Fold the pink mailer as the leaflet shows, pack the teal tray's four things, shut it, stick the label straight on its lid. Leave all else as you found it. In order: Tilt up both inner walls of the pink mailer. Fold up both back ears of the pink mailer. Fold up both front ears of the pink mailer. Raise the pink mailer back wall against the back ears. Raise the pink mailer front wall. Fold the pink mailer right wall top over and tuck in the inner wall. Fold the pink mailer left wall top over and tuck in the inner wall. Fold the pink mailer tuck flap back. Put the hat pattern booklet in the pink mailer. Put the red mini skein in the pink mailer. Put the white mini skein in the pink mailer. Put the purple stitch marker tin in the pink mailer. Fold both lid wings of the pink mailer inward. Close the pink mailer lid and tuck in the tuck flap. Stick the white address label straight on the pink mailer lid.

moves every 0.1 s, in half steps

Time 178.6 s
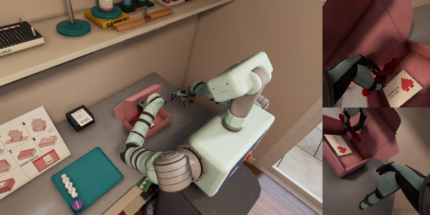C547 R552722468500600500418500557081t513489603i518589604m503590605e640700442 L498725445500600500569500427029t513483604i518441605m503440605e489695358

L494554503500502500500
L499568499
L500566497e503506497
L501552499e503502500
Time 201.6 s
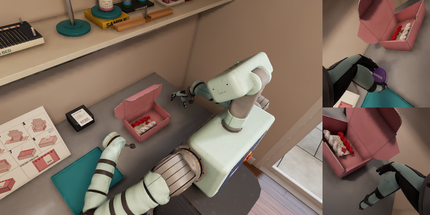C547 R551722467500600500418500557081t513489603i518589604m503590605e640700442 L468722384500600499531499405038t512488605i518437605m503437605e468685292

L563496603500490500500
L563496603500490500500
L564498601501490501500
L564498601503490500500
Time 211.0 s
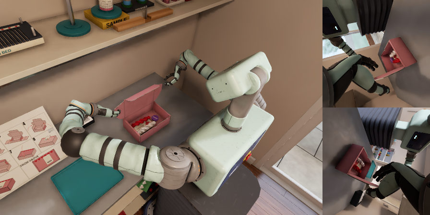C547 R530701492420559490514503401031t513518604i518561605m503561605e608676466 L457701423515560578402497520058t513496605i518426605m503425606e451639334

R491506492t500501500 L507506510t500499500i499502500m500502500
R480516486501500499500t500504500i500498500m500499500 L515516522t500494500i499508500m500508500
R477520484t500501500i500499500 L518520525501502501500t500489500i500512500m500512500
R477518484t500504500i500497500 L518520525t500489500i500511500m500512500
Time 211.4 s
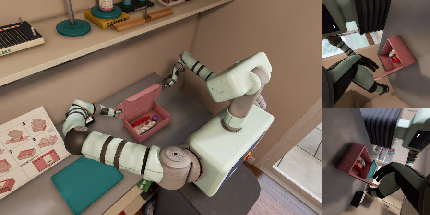C547 R526704490421560490515503401028t513520604i518560605m503560605e606678465 L459704427515560578402497521047t513492605i518432605m503432606e452642338

R478518482t500498500i500501500 L519520523t500490500i500505500m500506500
R481516482 L519518521501500499500t500497500i500503500m500504500
R488508489 L512508511t500497500
R497502494 L504500501500500500500t500497499i500504499m500503499
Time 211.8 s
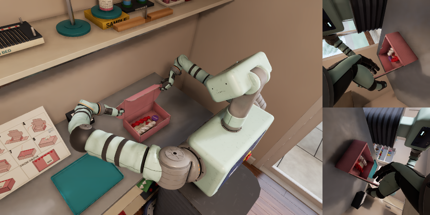C547 R522708487421560490515503401030t513518604i518561605m503560605e603681464 L462708432516560579402497521032t513484605i518439605m503439606e453645343

Lt500489498i500508499m500504499
Lt500499500i500500501m500499500
Li500498500m500498500
Li500496500
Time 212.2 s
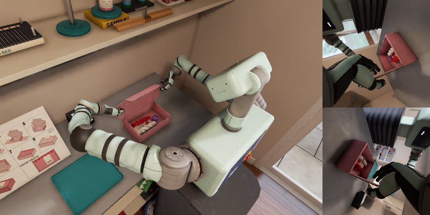C547 R522708487421560490515503401030t513518604i518561605m503560605e603681464 L462708432516560579402497521026t513480604i518441606m503440605e453645343

Li500498500
R503494497 L503496497
hold
hold
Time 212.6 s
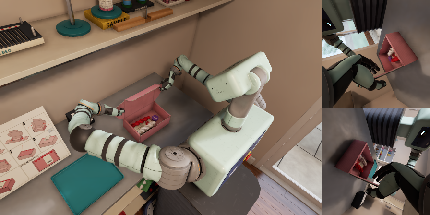C547 R522708487421560490514503401030t513518604i518561605m503560605e603681464 L463708432516560579402497521030t513482605i518439606m503439605e453645343

hold
Rt500504500i500496500m500496500 Lt500494500i500506500m500505500
L501496499
Rt500504500i500496500m500496500 Lt500494500i500506500
Rt500504500i500496500m500496500 Lt500495500i500506500m500505500
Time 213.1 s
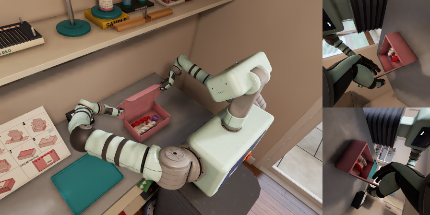C547 R522708487421560490514503401024t513521604i518558605m503557605e603681464 L463708432516560579402497521021t513477605i518444606m503443605e453645343

Ri500496500m500496500 Lt500495500i500506500m500505500
Rt500503500i500496500m500496500 Lt500495500i500506500
Rt500503500i500496500m500496500 Lt500495500i500506500m500505500
Rt500504500i500496500m500496500 Lt500495499i500506499m500505500
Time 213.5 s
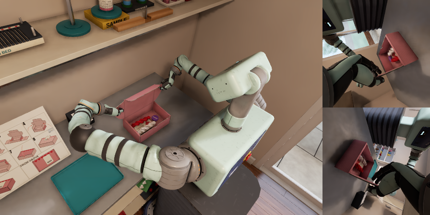C547 R522708487421560490514503401016t513524604i518553605m503553605e603681464 L463708432516560579402497521010t513472605i518450606m503448605e453645343

Ri500496500m500495500 Lt500499499i500507499m501500500
Rt500504500i500496500m500495500 Lt500494498i500504499m500502499
Rt500504500i500496500m500495500 Lt501486495i499508496m500505497
Rt500499500i500495500m500501500 Lt502477491i499512494m500507497
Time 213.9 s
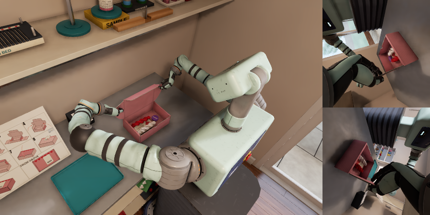C547 R522708487421560490515503401009t513527605i518548605m503548606e603681464 L463708432516560579402497522004t513469604i518456605m503450605e453645343

Ri500495500 Lt502477490i499514493m501508497
Ri500495500m500501499 Lt502480491
Rt500507499i500498499m500496499 Lt502484493i499512494m500507497
Rt501517495i499493496m500493498 Lt503486494i502511495m500504498
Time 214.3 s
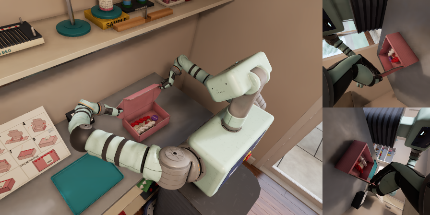C547 R522708487421560490515503401008t513526605i518544606m503549605e603681464 L463708432516560578402497522000t511466603i514456604m504452605e453645343

Rt502524490i499489493m501491496 Lt504484493i502512494m500505498
Rt503523490i499488493m501490495 Lt504481492i500513494
Ri499488494m501489495 Lt503487495i500510496m500503498
Rt503520492
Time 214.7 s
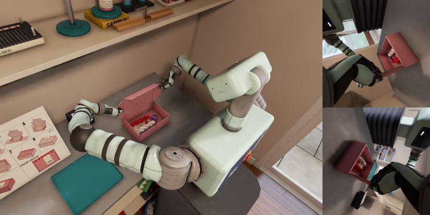C547 R522708487421560490515503401000t512532603i517542604m504547605e603681464 L463708432516560579402497522000t512466603i518456605m504451605e453645343

R504498493500512500500 L505498494500488500500
R511498483500534500500t503520491 L515498490500468500500
R513496474499548501500 L524496484501452499500
R515496470499552501500 L529496484501448499500t503484494i499511495m500505499
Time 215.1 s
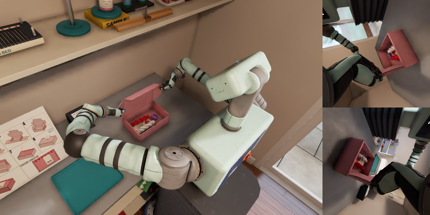C547 R523708484420560506494503400000t512532604i516542604m504547605e613688460 L465708430500560580400498501001t512467604i517456605m504451604e451643334

R512496470499552501500 L531496488501450499500t504482492i499512494m500506498
R506498470499550501500 L529498492501452499500t504480491i500514493m500507497
R502500469499548501500 L530498495501452499500
R499498469499550501500 L531496499501450499500t505480491
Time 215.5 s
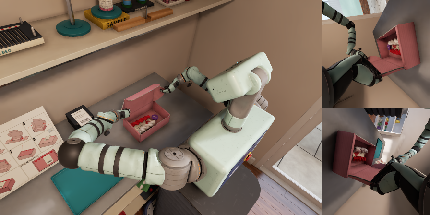C547 R525708479428560535458502409000t512532604i516542604m504547605e625696451 L470708429472560575406499465001t511467604i514456604m503451604e450643327

R495496468499550501500e516538454 L531496502501448499500
R490496466499550501500 L531496505500448500500
R486498468500552503500 L530496509500448500500
R483498468502554504500e464556428 L532498513504446501500
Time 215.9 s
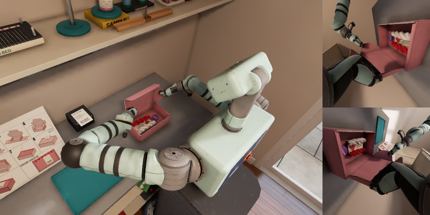C547 R524708474443560556431501428000t512532604i516542604m504546605e627705441 L475708429449560561423500436000t511467604i514457604m503452604e451648331

R483500468502554504500e446560411 L532500516506448503500
R482502469500550506500e439554404 L532500516506450503500
R492508471506536511500e466540411 L533506506510464507500i502514493m500504499
R509516467515514517500 L531514491520486514500
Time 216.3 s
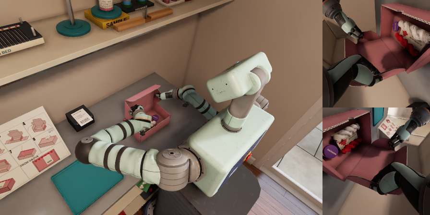C547 R521709468466556575408496461000t512532603i516542604m504545605e617716421 L482709431428557539454503411000t511466603i515457604m503453603e456662341

R523524467522498521500 L530522476526502519500
R529534469525488523500 L530532468528510523500
R530540474525486523500 L527540468526514525500i498512494m500503498
R529546478523488522500 L525546471523514525500e516546477
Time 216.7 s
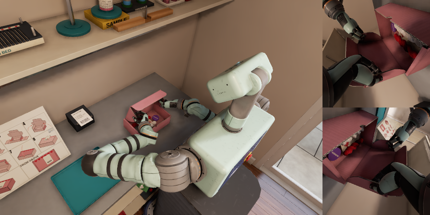C547 R526715461453536581412488455000t512532603i516542604m504544604e633716412 L488715426423537552449513415000t512466603i518457604m503454604e459675335

R526548481523488519500 L519548474522512523500e518540484
R522550485520488516500 L515548478519512521500t506480491i501514493m500502499
R515538490516492512500 L511536486512510514500t506483493i502513494m500501500
R507520496 L504518493504506507500t507480491i501514493
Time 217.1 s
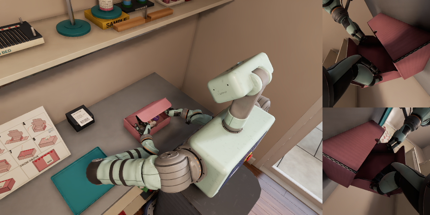C547 R531724457444517581417484446000t512532603i516542604m504544604e643713411 L491723421424518562440516422000t512466603i518457604m503454603e463683332

L501506499i498513494
Lm501502499
Lt505481491
hold
hold
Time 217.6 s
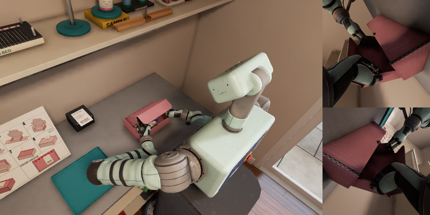C547 R531725457444516581418484446000t512532603i516542604m504544604e643713411 L491724421424517563439517422000t513466603i520457605m504453603e463683332

L500500500t502490496i498507497m500501499
L501500499t500501500i499500500m499500500
L503500497i500499500m500499500
L507500493t500501500i500498500m500498500
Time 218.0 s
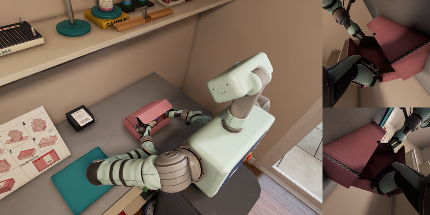C547 R531725457444516581417484446000t512532603i516542604m504544604e643713411 L491724421424517563439516422001t512469604i519456605m503453603e463683332

L520498472t501501500i501497500m500497500
L535498454t501502500i501497500m500497500
R501498499 L534496455t501509500i500489500m500491501e506516479
L519496463499502499500t501515500i500484500m500485501e499502483
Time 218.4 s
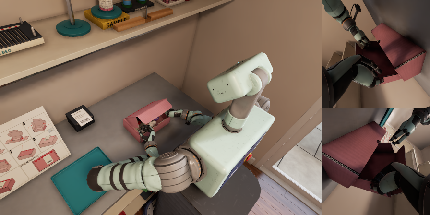C547 R531725458444516581418484446000t512532603i516542604m504544604e643713411 L498724412424517563439516422013t513473604i520450605m504446604e464686327

L482494452490512490500t500518501i500480501m500482502e466452463
L444488440478520479500t500519500i498480500m500480501e439396443
Rt505519491m500493496 L425484446475516471500t500516500i498484500m500484500e443380441
L422484463475506465500i498490500m500491500e460390449
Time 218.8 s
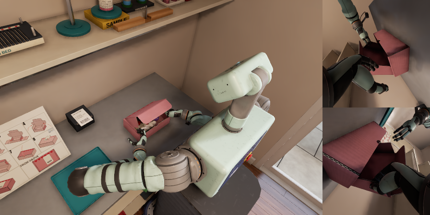C547 R531724458444516581418484446000t512532603i516542604m503544604e643713411 L486723401436539566433516427056t513494604i519427605m503425605e454669317

L432484488476494464500m500497500e476414472
L444482507478482465500
L454480520479476467500
L461480524480474465500
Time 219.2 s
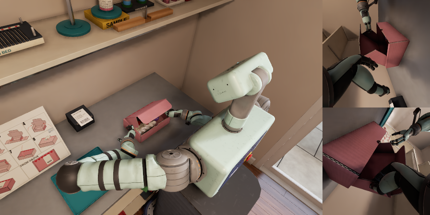C547 R531725458444516581418484446000t512532603i516542604m503544604e643713411 L475721402442562552446519418061t513498604i518424606m503423605e450654314

L475476526483472465500
L493468531485472467500
L510464534485472467500e497460550
L522462535486472465500e500462555
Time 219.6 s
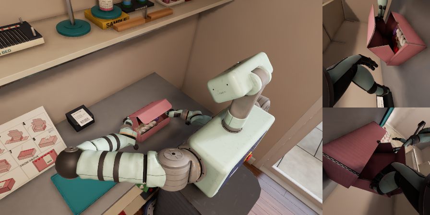C547 R530725458444516581417484446000t512532603i516542604m503544604e643713411 L474715409454584530473519406061t513498604i518424606m503423605e449646321

L532460536489472465500e503464555
L541458535489472465500e507470556
L545454537489470465500
L549454538489470465500
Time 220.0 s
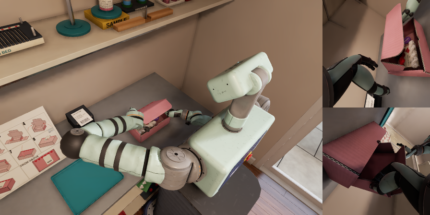C547 R531725458444516581417484446000t512532603i516542604m503544604e643713411 L483707417474595515499515401061t513498604i518424606m503423605e451639333

L551456539489472465500
L549458538489472465500
L549462538492470465500
L549468538492468465500e521476550
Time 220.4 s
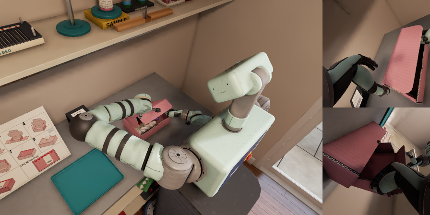C547 R531725458444516581417484446000t512532603i516542604m503544604e643713411 L493699425495600505521506402061t513498604i518424606m503423605e455633346

L548474540492468468500
L547482541493468469500
Rt503519492m501494497 L545496542496466469500
L544506544496464469500
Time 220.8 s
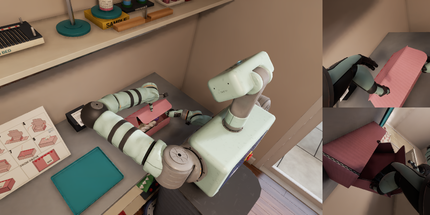C547 R531725458444516581418484446000t512532603i516542604m503544604e643712411 L504696434519598501545492411061t513498604i518424606m503423605e460631357

L541514544496464472500
L540524543496464475500
L535546536498470479500
L526560527499476483500
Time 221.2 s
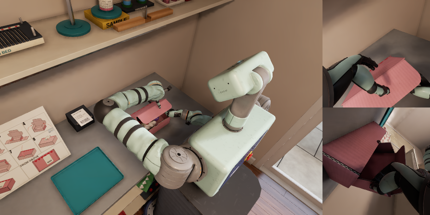C547 R531725458444516581418484446000t512532603i516542604m504544604e643712411 L514703444537593505563479426061t513498604i518424606m503423605e467638367

L515540514500486492500
L504512501
hold
hold
hold
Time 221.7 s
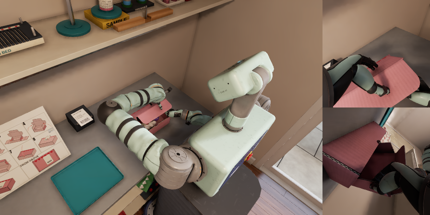C547 R531725458444516581418484446000t512532603i516542604m504544604e643712411 L516708446540591507567476430061t513498604i518424606m503423605e469642370

hold
L497498497
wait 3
Rt502510496i501494497m500497498
R501498496t500499500i500499500m500499500
R504498496i500501500m500501500
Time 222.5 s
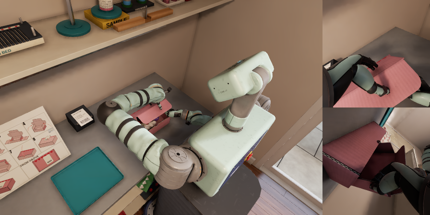C547 R531725458444516581418484446000t512531603i516543604m504544604e643712411 L515708446540591507567476430061t513498604i518424606m503423605e469643369

R507498493t500499500i500502500m500502500
R526496475t501499500i499503500m500503500
R544496459t501498500i499503500m500503500 L501496496501500499500
R544496462t501491500i500511501m500510501
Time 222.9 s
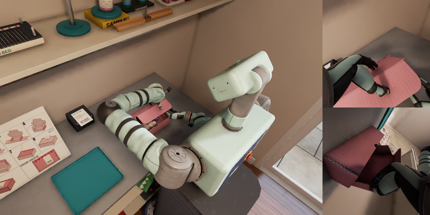C547 R535725454444517581417484446004t511529604i516545604m504547604e648711406 L515708446540591507567476430062t513498604i518424606m503423605e469643369

R536496479t501486500i501517501m500515501
R549498518t501482501i502521501m500519501
R564498557499500499500t500481501i501521501m500520501
R552492576486506492500t500481500i501520500m500519500
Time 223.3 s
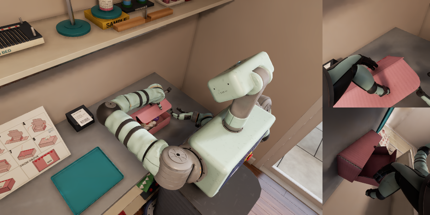C547 R545725454444517581417484446036t513514604i517563605m504563605e658704409 L515708446541591507567476430062t513498604i518424606m503423605e469643369

R529488577473514485500t500482500i501519500m500519500
R503484564468520481500t500484498i501517498m500517499e481512529
R485482551465522478500e457528523 Le502494504
R476482546463520479500e443528534
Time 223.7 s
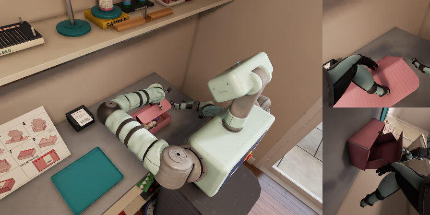C547 R550723472458543580409485461081t512492604i518587605m504587605e655705417 L516709446541591507567476430062t513498604i518424606m504423605e469642369

R473484546463518479500 Lt499499501
R470492546464514474500
R466498545465506470500
R459504544466498466500
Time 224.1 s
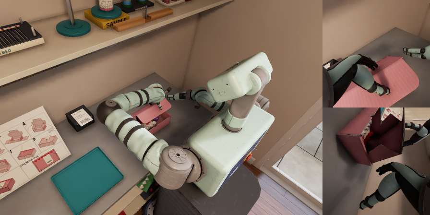C547 R544723482476570567404493473081t512490603i518589604m504589605e642705433 L515708446541591507567476430061t513498605i518424606m504423605e469642369

R456508541468492464500
R456510538469488466500e416454586
R453514535471484467500
R450516533473482467500 Lt500500499
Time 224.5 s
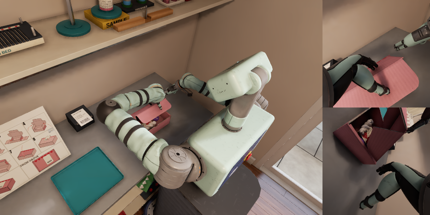C547 R535726490491586550406509466081t512490603i518589604m504589605e624695452 L515708446541591507567476430061t512498605i518424606m504423605e469642369

R449516531473482467500
R440518523471482467500
R431522506474482470500 Lt500496500i499503500m500502500
R426522474482486478500 Lt500494501i499505500m500503500
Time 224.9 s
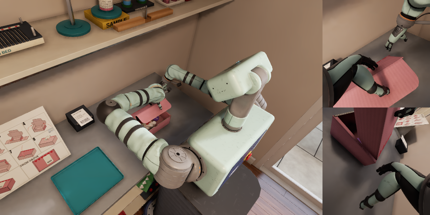C547 R521732495510596528418524448081t512490603i518589604m504589605e597684460 L515708446541591507567476430061t512498604i518424606m504423605e469642369

R425522443491492486500
R438518423497498494500
R459512418 Lt500499500i500499500
R484506444 Lt500501500m500501500
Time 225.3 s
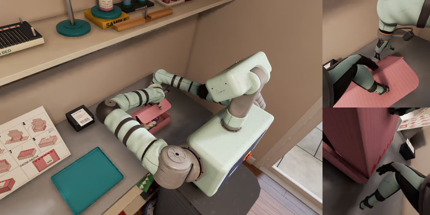C547 R508737481515596524422527444081t512490603i518589604m504589605e584685455 L515708446541591507567476430055t513494605i517428606m504424605e469642369

R499502477 Lt500502500i500497500
R504500493 Lt500502500
Lt500502500
R501496499
